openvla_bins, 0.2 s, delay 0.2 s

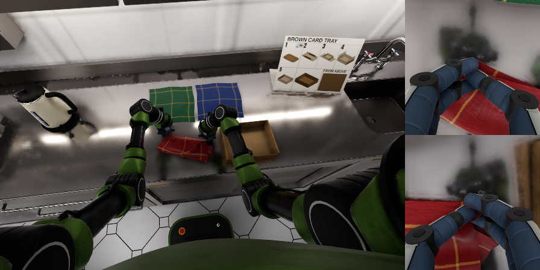R 27 14 959, 1 45 89, 100 2 -2, 0, tips 0 -4 144, 12 0 146, -12 4 147. L -189 -12 974, -1 45 89, 99 -10 6, 0, tips 0 1 143, 12 -3 147, -12 0 145. Base. Camera 873, 0 -48 -88

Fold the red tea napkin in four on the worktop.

128 124 122 131 126 124 1 128 128 128 128 128 128 128 128 128 128 125 121 131 127 126 0 128 128 128 128 128 128 128 128 128 128 128 128
